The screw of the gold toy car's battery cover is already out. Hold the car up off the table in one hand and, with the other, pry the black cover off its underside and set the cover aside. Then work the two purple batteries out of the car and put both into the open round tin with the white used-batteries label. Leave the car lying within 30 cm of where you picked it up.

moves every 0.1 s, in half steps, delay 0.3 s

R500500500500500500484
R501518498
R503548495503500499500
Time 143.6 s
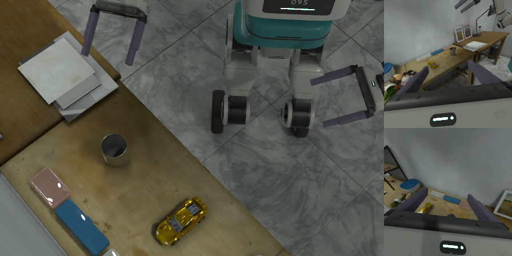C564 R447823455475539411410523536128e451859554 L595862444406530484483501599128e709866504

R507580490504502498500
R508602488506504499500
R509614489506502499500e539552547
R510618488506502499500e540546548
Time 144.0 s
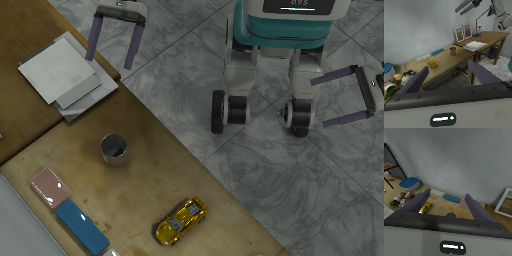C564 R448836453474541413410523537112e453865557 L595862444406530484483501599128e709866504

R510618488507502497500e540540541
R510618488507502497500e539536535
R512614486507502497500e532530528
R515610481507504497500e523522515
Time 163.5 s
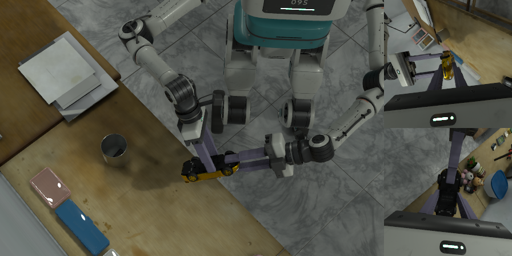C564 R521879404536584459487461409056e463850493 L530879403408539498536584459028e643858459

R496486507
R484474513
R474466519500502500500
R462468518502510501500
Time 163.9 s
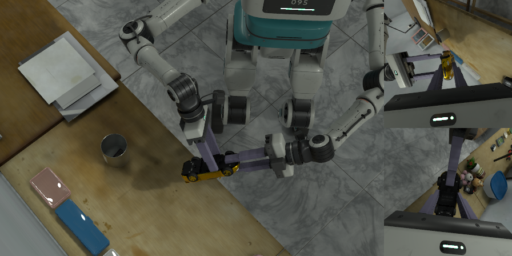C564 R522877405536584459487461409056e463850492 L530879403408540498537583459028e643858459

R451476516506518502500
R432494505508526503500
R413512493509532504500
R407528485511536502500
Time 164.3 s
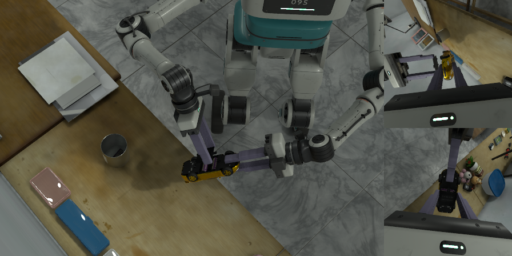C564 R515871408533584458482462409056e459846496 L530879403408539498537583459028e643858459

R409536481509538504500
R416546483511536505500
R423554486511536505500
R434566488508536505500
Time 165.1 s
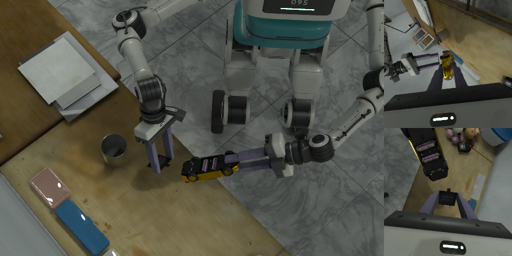C564 R481887403507592461440473425056e458848499 L530879403408540498537583459028e643858459

R457584493509534504500
R461580494507528504500
R467574492505524503500
R476566489503518502500
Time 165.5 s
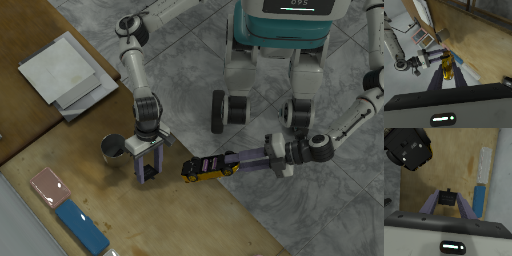C564 R471906402496595468422477442056e461853496 L530879403408540498537583459028e643858459

R483562486502510501500
R487556487501504503500
R490550486
R496540488
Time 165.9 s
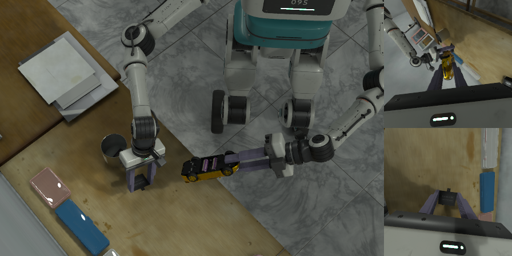C564 R464922400489596473414478454056e465858492 L530879403408540498537583459028e643858459

R497528491
R498512496
R498504499
hold
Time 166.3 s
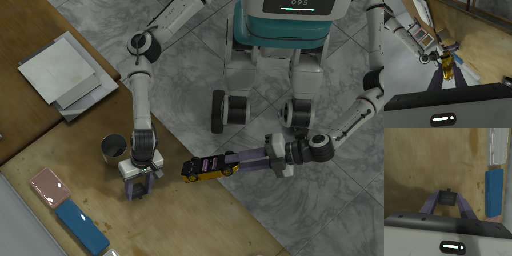C564 R462932397488596474414477455056e469861489 L530879403408540498537583459028e643858459

hold
R500500500500500500500
hold
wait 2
R500502500500500500519
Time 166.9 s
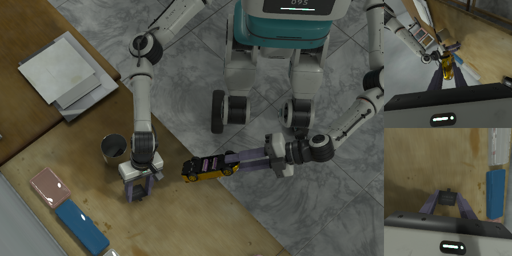C564 R462932397488596474414477455056e469861489 L530879403408540498537583459028e643858459

hold
hold
hold
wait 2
R502490501
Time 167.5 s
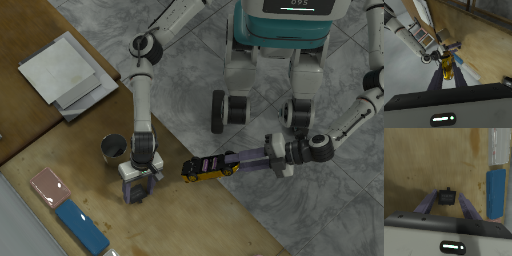C564 R462933397488596474414477455075e469861489 L530879403408540498537583459028e643858459

R504466508498500499500
R507438514
R513414520498504499500
R525400521496510495477
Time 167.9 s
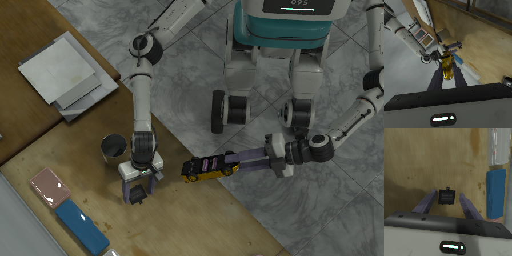C564 R462931397488596474414477455075e468860490 L530879403408540498537583459028e643858459

R537394520495516489500
R547394516495522485500
R553392513494526484500
R556392513494528484500
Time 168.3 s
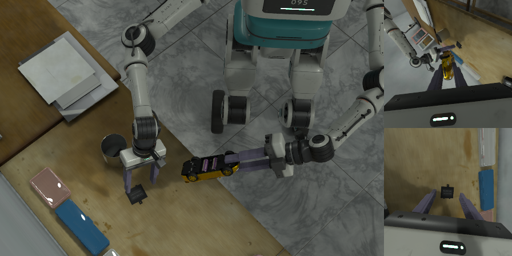C564 R467912401489595471411478460075e462854495 L530879403408539498537584459028e643858459

R561396513495528482500
R569404514493528481500
R582420518493528481500
R589436520494528484500
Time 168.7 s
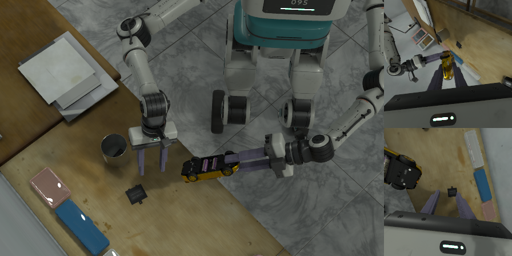C564 R478888404494595468403487479052e461848494 L530879403408539498537583459028e643858459

R600450523494526484500
R596472518494522484500
R572504504495516489500
R544526491499510494500
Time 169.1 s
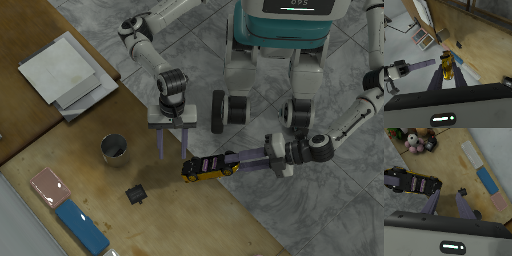C564 R496872408499593463400499501052e464845490 L530879403408540498537583459028e643858459

R522534485
R509528487
R502516494
hold
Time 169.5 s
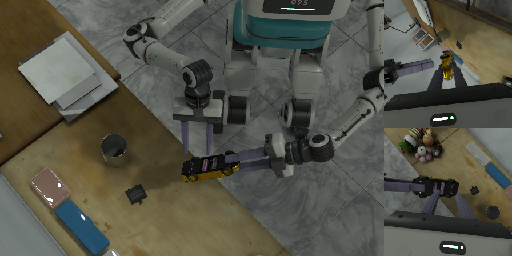C564 R510873409501592460401506511052e468848486 L530879403408540498537583459028e643858459

hold
hold
R499514494
R499526490
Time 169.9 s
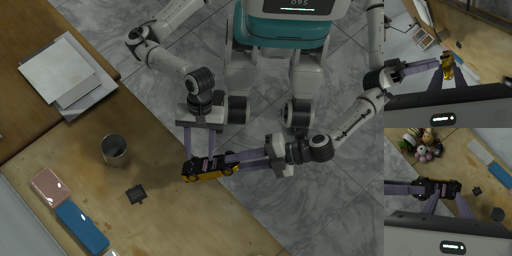C564 R511876407501592461401506511052e468849486 L530879403408540498537583459028e643858459

R499530487
R499526487
R501524491498500499500
R500520493
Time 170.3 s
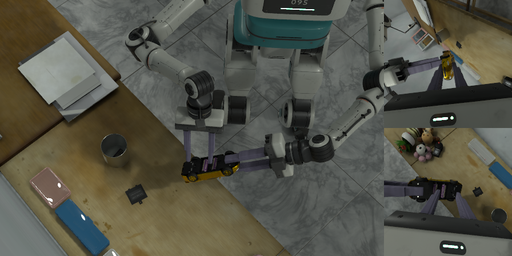C564 R510881405501592461401506511052e468850486 L530879403408540498537583459028e643858459

R492512495
R484508499
R484502502
R484500502
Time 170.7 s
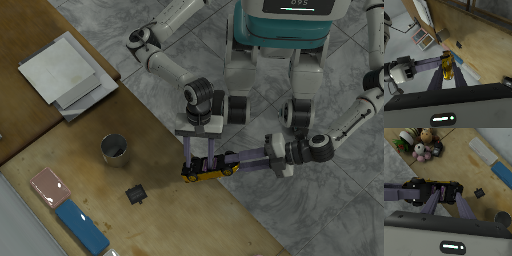C564 R510885404502592460401507511052e468852487 L530879403408540498537583459028e643858459

R486496503
R488494504
R489494505
R493494503
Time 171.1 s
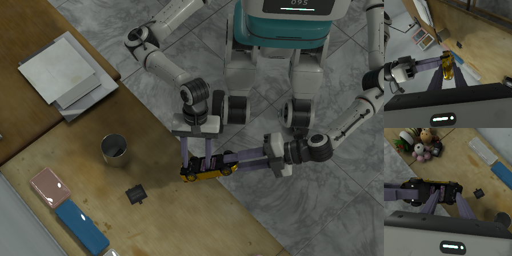C564 R508885404503592460401508510053e467852488 L529879403408539498536584459028e642858459

R503492502
R514492500
R514502497
R504512493
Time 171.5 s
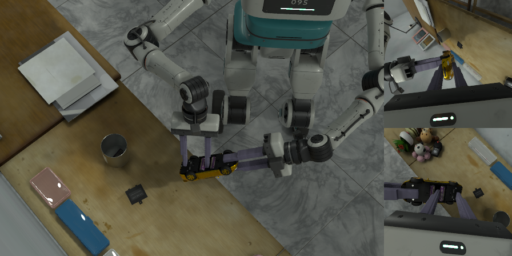C564 R509883405502592460401507511052e467852488 L530879403408539498536584459028e642858459

R492514495
R487510498
R486502503
R486500503
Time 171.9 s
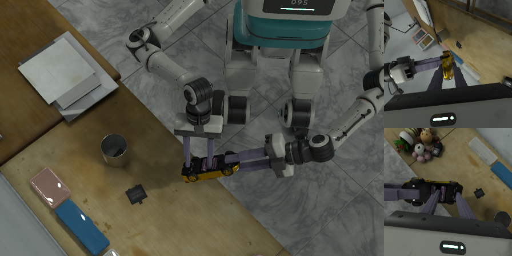C564 R510885404502592460401507511052e468852487 L530879403408540498537583459028e643858459

R486496503
R488494504
R491494503
R493494503
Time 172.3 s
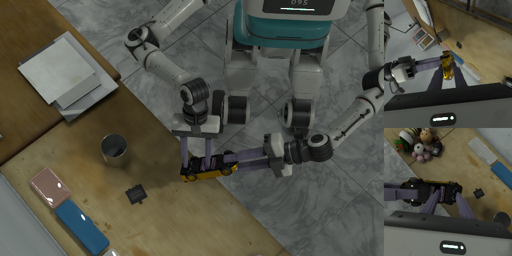C564 R508885404503592460401508510053e467852488 L529879403408539498536584459028e642858459

R504492501
R515490503
R514482507
R508474510501502503470
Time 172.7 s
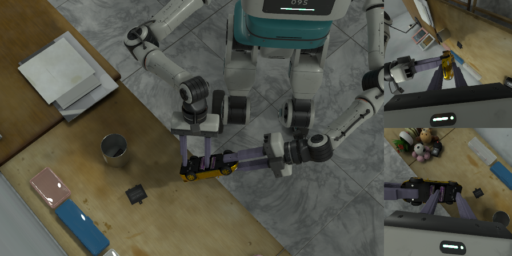C564 R508883405503592460401507511052e467852488 L530878403408539498536584459028e642858459

R509474508502506511500
R518484505505510522500
R523494498504512527500e543474456
R519502496502510525500e540470461
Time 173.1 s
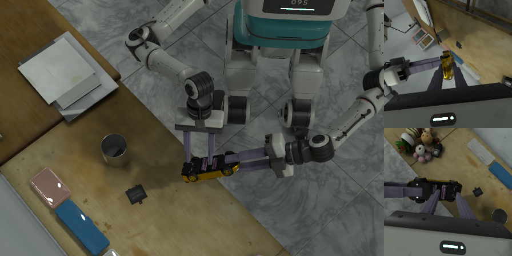C564 R511879406498592461401504513051e469849485 L530879403408540498537583459028e643858459

R511502498502506516500e524480478
R506500499501502506500
hold
R500500500500500500496
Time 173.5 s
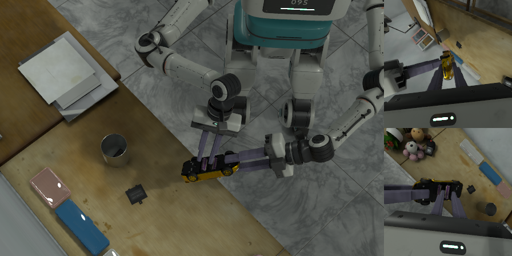C564 R515878406480591464403486520022e477845478 L530879403408540498537583459028e643858459

hold
hold
hold
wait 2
R500502500
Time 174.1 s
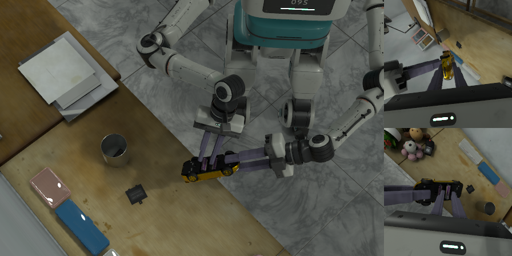C564 R515878406479591464403486520018e477844477 L530879403408540498537583459028e643858459

R497510498
R494518494
R496522492
R497520493
R497516493
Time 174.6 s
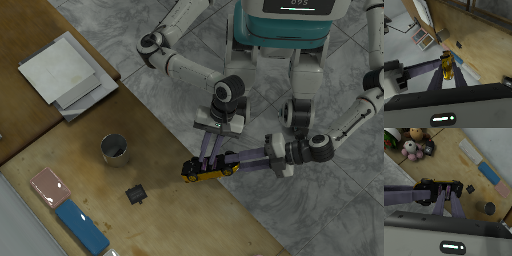C564 R515880405479591464403486520018e477845478 L530879403408540498537583459028e643858459

R496510495
R499506497
L502498501499500502500
hold
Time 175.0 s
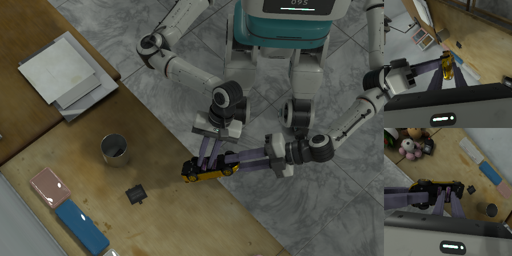C564 R514884404479591464403486520018e477846478 L530879403408540498537583459028e643858459

R500500500500500500482
hold
L499496502
hold
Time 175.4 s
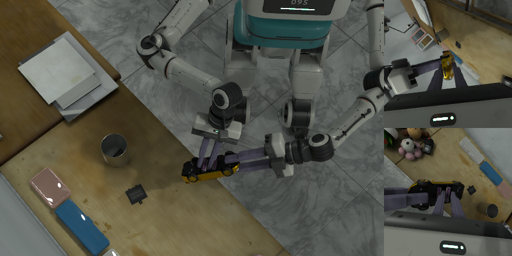C564 R514884404479591464403486520018e477847478 L530879403408540497537583459028e643858459

hold
hold
R501496503
R502490504
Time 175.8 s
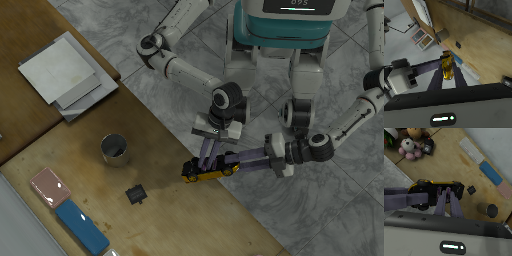C564 R514884404479591464403486520013e477847478 L530879403408540498538583459028e643858459

R504488505
R506486506
R504482508
R506478509e494478501
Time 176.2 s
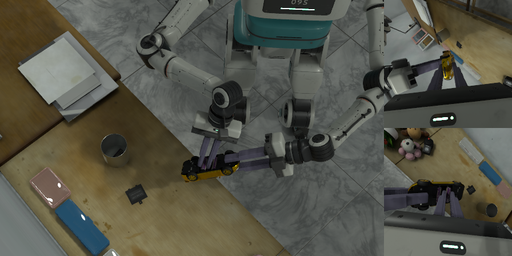C564 R514882404479591464403486520013e477846478 L530878403408539498536583458028e643858459

R507468512e496464499
R509458515e494460501
R507454519e493456503 Le500502500
R497462522e486458510 Le498504499
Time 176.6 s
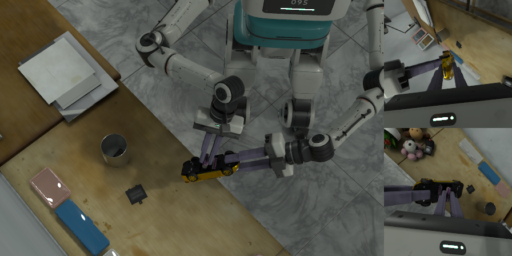C564 R515877406479591464403486520013e476841478 L530879403408539498537583459028e643858459

R465486525505502496500e468474527
R431514529509504494500e449498545
R413532531509506494500e442514555
R411538530509506494500e447518556
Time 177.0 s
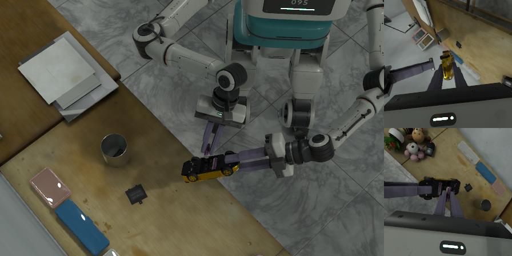C564 R513870411480591465403486521013e472833480 L530879403408539498537583459028e643858459

R412540528511504495500e453516557
R412542528511504495500
R414542529509506494500 L500498500
R414544529508506496500
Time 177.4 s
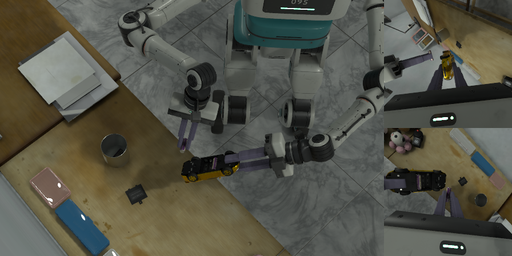C564 R494878417483595472403490523013e461837493 L530879403408539498537583459028e643858459

R414546529508506496500
R415546528509504494500
R415546528509504494500
R415546528511506495500
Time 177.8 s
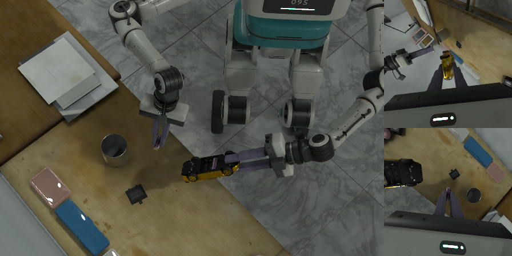C564 R473889424487597480404493527013e454839505 L530879403408539498537583459028e643858459

R414546529509506497500
R419544528508504496500
R434536524505504496500
R451524516504504498500
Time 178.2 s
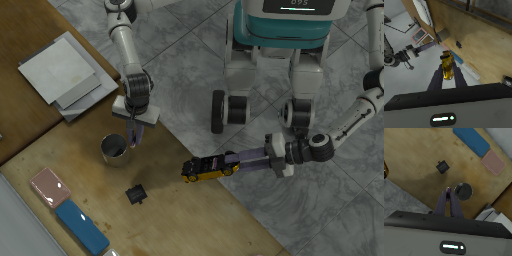C564 R456898430490599487405495530013e450841513 L530879403408539498537583459028e643858459

R476512508
R492504502
hold
hold
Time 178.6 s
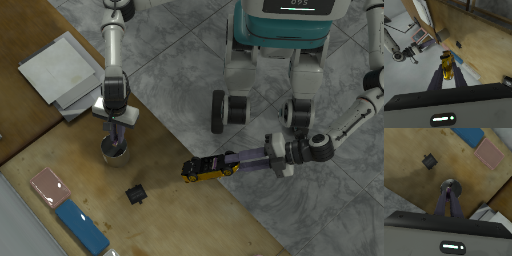C564 R445904434492599490405496532013e450842515 L530879403408539498537583459028e643858459

R496512499
R489528498
R488544497
R489552495
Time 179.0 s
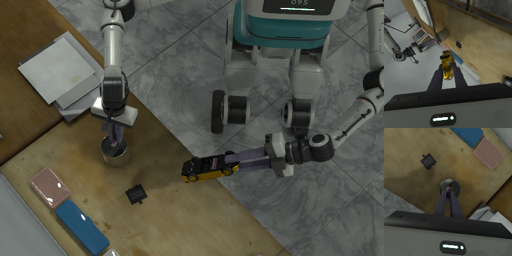C564 R445905433492599490405496532013e450842515 L530879403408539498537583459028e643858459

R493556496
R496558495
R496558495
R496556495
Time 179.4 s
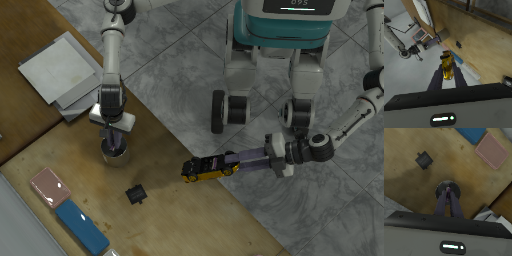C564 R443916433492599490405496532013e450845514 L530879403408539498537583459028e643858459

R496544495
R497532498
R498516499
hold
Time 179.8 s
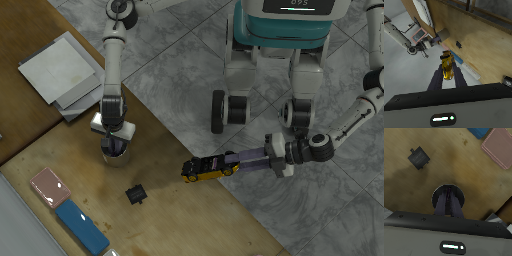C564 R442928431492599490405496532013e451848512 L530879403408540498537583459028e643858459

hold
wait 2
R500500500501500498510
R500500500501500498508
hold
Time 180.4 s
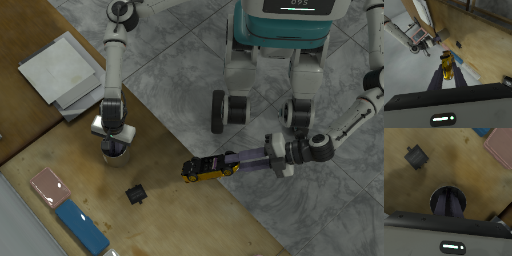C564 R442930431492599490405496532013e452849512 L530879403408539498537583459028e643858459

hold
hold
hold
R502486501
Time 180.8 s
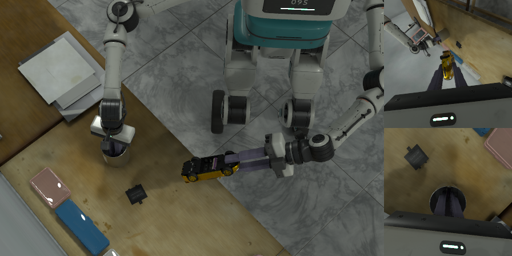C564 R442930431493599490405496532021e452849512 L530879403408539498537583459028e643858459

R502460504
R504432508
R508410510
R513402509498498499510
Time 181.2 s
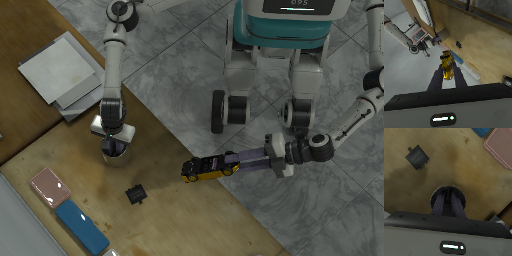C564 R442926432493599490405496532021e451848512 L530879403408539498537583459028e643858459

R522404503497496493500
R547414490492492483500
R581430474485486471500
R602438464481482464500
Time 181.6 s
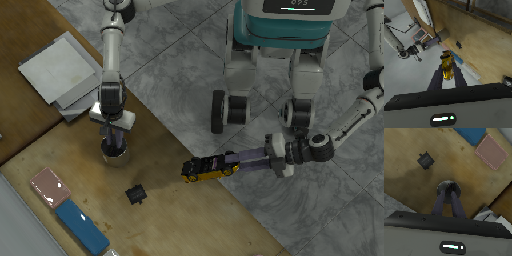C564 R446903433496599487404500530021e449843516 L530879403408539498537583459028e643858459

R610440460479480460500
R613440459477480459500
R612440461477482459500
R611440463477482459500e503502492
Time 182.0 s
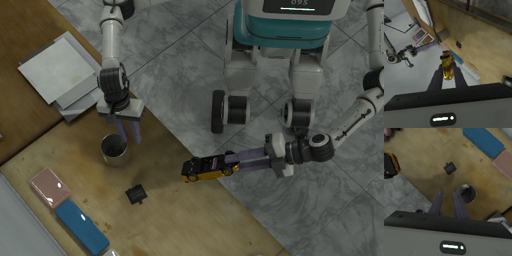C564 R468889425525593474405529514031e449841516 L530879403408539498537583459028e643858459

R611440463477480459500e505504484
R612444461478480461500
R611450463478482461500
R600468465481484466500
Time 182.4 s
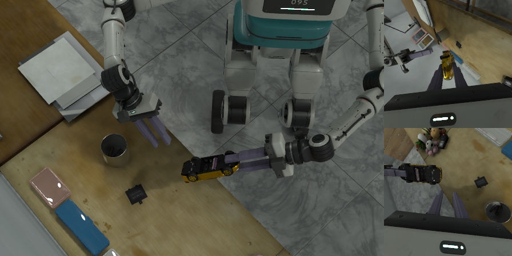C564 R490878418552578466416554496031e450842514 L530879403408539498537583459028e643858459

R580494469488490478500
R558514473493496488500
R536522481496498495500
R517520489
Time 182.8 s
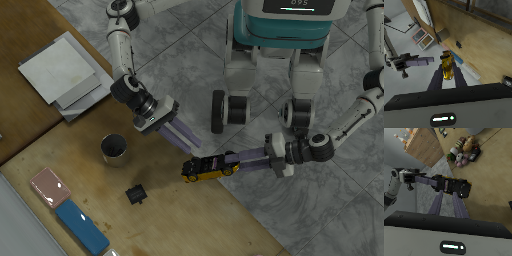C564 R511871410572560465432570480031e453847507 L530879403408540498537583459028e643858459

R505510496
hold
hold
R500500500
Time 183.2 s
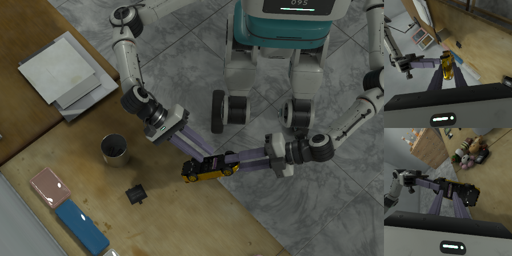C564 R516875407574557464434572478031e455849505 L530879403408539498537583459028e643858459

R507504497
R517512492
R524518489501502498500
R525518488
R521516490500500500500
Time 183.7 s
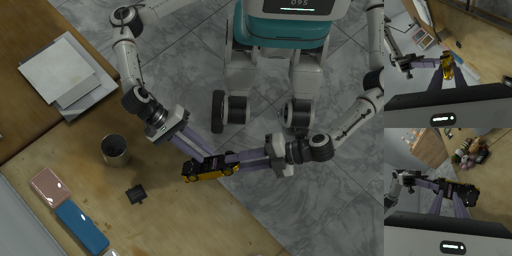C564 R517875407574557464434571478031e455850504 L530879403408539498537583459028e643858459

R517512492
R515506495
R518496498
R518490502
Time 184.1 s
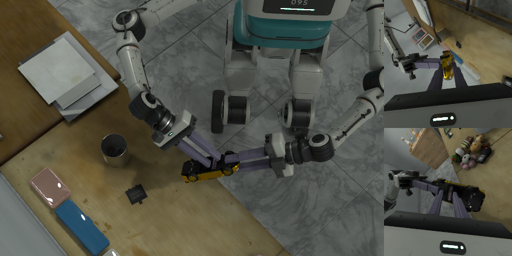C564 R522879404574557464434572478031e457851501 L530879403408539498537583459028e643858459

R514488504
R510488507
R507486507
R507486507
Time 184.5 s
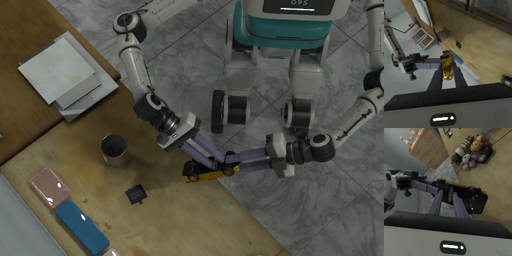C564 R524879404573558464433571479032e457851501 L531878403408539498537583459028e644858459

R508488505
R501494503
R489500502
R488508500
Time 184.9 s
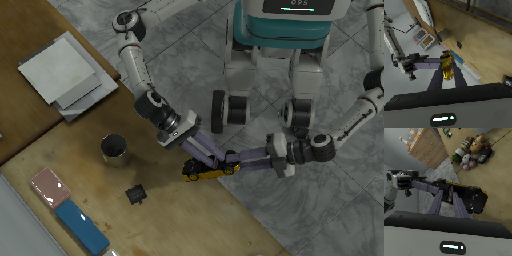C564 R524878405572558463432571479032e457851501 L531878403408539498536584458028e643858459

R499514494
R513508494
R516500498
R512494500
